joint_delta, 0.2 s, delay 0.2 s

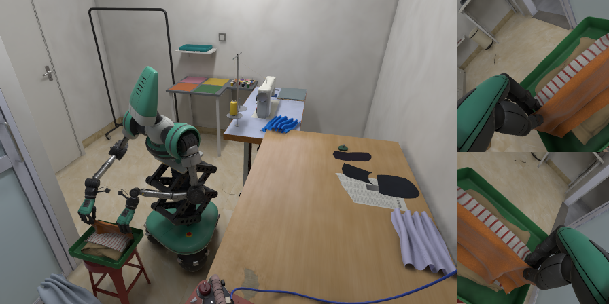R joints 35 35 -39 99 33 -53 9, 553 -125 576, 1 1 -100, 87 49 2, 0, tips 14 35 125, 21 49 125, 4 50 126, -13 48 122, -28 49 110. L joints 21 22 -42 114 -14 -81 59, 468 82 578, 1 0 -100, -98 -21 0, 0, tips 16 -37 125, 23 -51 126, 4 -51 127, -12 -47 122, -28 -49 110. Torso joints 118. Base. Camera 946 1247 1731, -65 -56 -51, -65 76 -1

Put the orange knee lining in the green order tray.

R512478490456496520486500t503521492i498488496m501495497r500499499l500500500 L505498505467504530502500t501480492i497512495m500509495r500500500l500500500 B500500500
